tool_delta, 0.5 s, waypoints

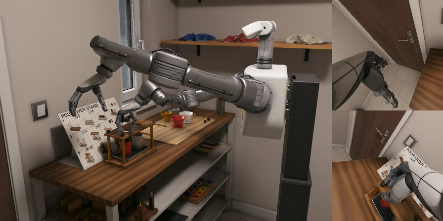R -193 508 1452, -4 100 -1, -100 -4 4, 26, tips 15 30 134, 25 72 134, 7 72 135, -11 43 71. L -301 334 1192, 0 100 0, 90 0 43, 104, tips 9 10 133, 25 -112 135, 7 -113 135, -11 -113 131. Base. Camera 1564, 0 27 96, 100 1 0

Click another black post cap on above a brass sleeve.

R501502499504499500499t500500500i501499502m500500500r500500500 L501498501500500500500 B500500500
